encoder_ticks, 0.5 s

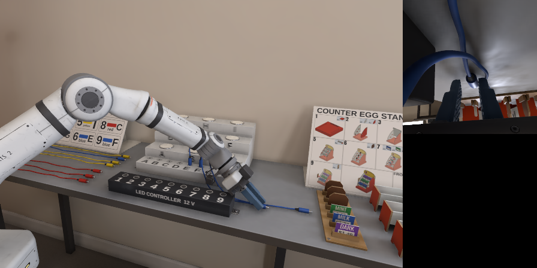R joints -29 50 73 -61 44 -83, 789 250 19, 67 -32 -67, 45 89 1, 21. Torso joints 314. Base. Camera 584 -418 427, 4 96 -29, 100 -3 3
1717,2614,2874,1349,2549,1108,21,314,0,0,2048

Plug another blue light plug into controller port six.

1717,2618,2875,1345,2547,1112,0,314,0,0,2048
